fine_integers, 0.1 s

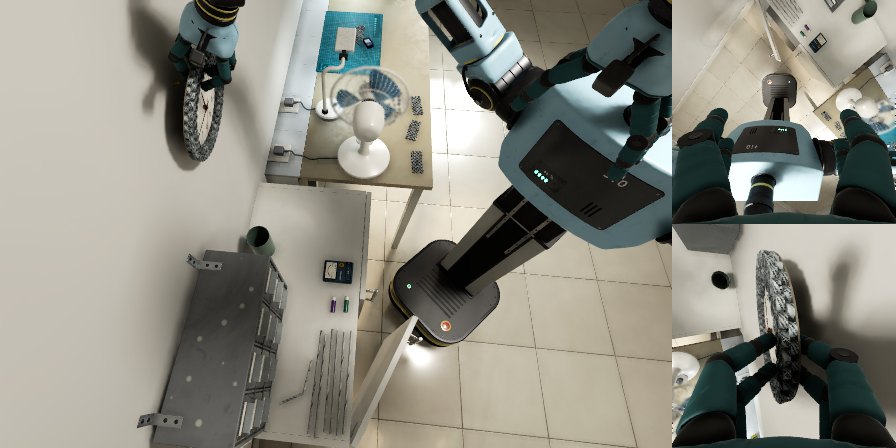R 542 -567 1431, 36 -36 -86, 61 -61 50, 11, tips 19 -15 130, 19 12 131, -19 12 132, -19 -15 131. L 280 -56 1550, 0 0 -100, 0 -100 0, 112, tips 19 66 131, 19 -66 131, -19 -66 131, -19 66 131. Camera 667 -27 1856, -26 -33 -91, -77 64 -1
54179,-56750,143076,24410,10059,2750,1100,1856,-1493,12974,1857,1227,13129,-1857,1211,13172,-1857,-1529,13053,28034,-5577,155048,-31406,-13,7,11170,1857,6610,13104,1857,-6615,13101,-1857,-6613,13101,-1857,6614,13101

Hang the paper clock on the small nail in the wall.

55030,-57519,143668,24290,10014,2803,0,1857,-609,12681,1857,-602,12194,-1857,-601,12297,-1857,-66,12545,28053,-5583,155048,-31415,-13,2,11170,1857,6610,13104,1857,-6615,13100,-1857,-6613,13101,-1857,6614,13101
